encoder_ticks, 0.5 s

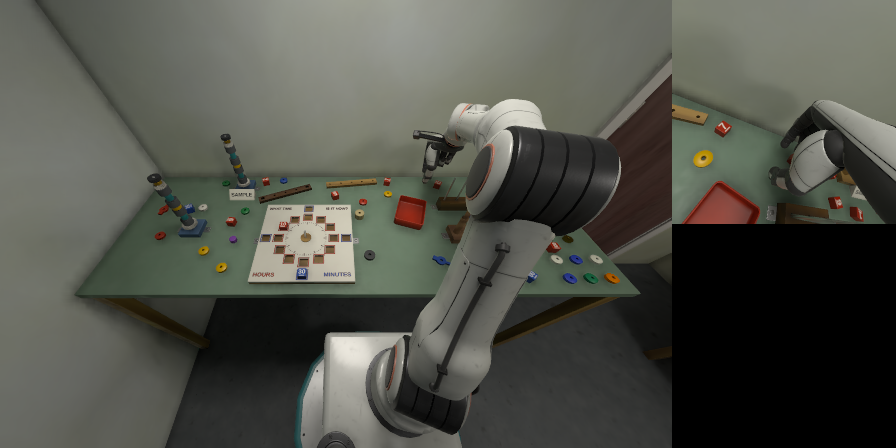R joints 19 19 92 -2 37 -20, 714 -186 879, -1 2 -100, 97 -24 -1, 25, tips 22 34 176, 21 99 178, 9 62 105, -14 57 94, -30 56 84. Torso joints 348. Base. Head 0 50. Camera 19 156 1410, 64 0 -77, 0 -100 0
2266,2269,3100,2026,2472,1821,25,22,34,176,21,99,178,9,62,105,-14,57,94,-30,56,84,348,0,0,2048,2047,2617

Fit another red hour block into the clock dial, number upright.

2294,2366,2997,1856,2474,2075,25,22,34,176,21,99,178,9,62,106,-14,57,94,-30,56,84,347,0,0,2048,2049,2618
